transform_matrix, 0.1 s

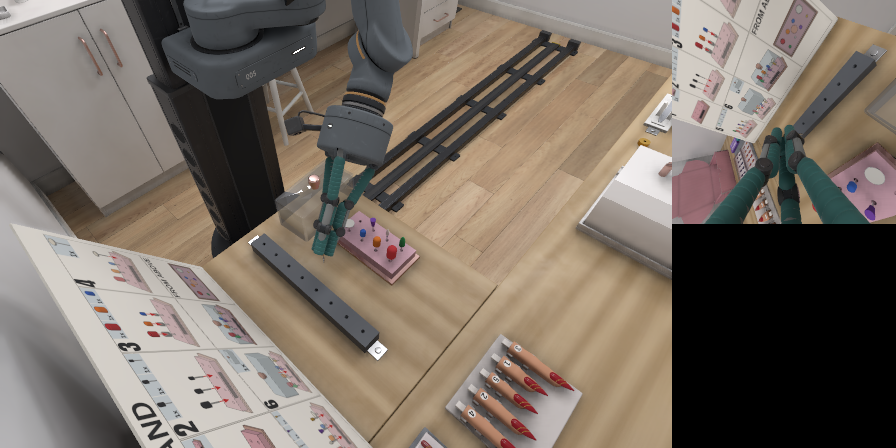R 540 -198 108, 26 -70 -66, -93 0 -36, 6. Base. Camera 805 -410 577, -46 42 -78, 71 70 -4
matrix: -0.254 -0.932 0.259 0.540 -0.711 -0.002 -0.703 -0.198 0.656 -0.362 -0.662 0.108; gripper: 0.006
base: 0.000 0.000 0.000

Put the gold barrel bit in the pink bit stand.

matrix: -0.238 -0.929 0.282 0.526 -0.711 -0.031 -0.702 -0.148 0.662 -0.368 -0.654 0.112; gripper: 0.000
